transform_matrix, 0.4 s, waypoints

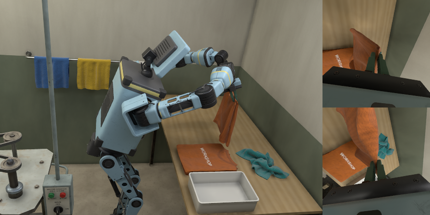R 615 -86 1217, 42 -7 -90, 89 -15 43, 7. L 657 118 1217, 44 -6 -90, 88 -16 44, 9. Base. Camera -169 -1589 1981, 19 86 -47, 98 -16 11
right matrix: 0.164 0.891 0.424 0.615 0.987 -0.148 -0.069 -0.086 0.001 0.429 -0.903 1.217; gripper: 0.007
left matrix: 0.170 0.883 0.437 0.657 0.985 -0.159 -0.061 0.118 0.016 0.441 -0.897 1.217; gripper: 0.009
base: 0.000 0.000 0.000

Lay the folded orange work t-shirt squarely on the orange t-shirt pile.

right matrix: 0.019 0.882 0.471 0.647 1.000 -0.012 -0.017 -0.104 -0.009 0.472 -0.882 1.219; gripper: 0.005
left matrix: 0.032 0.880 0.474 0.656 0.999 -0.026 -0.020 0.105 -0.005 0.474 -0.880 1.218; gripper: 0.006
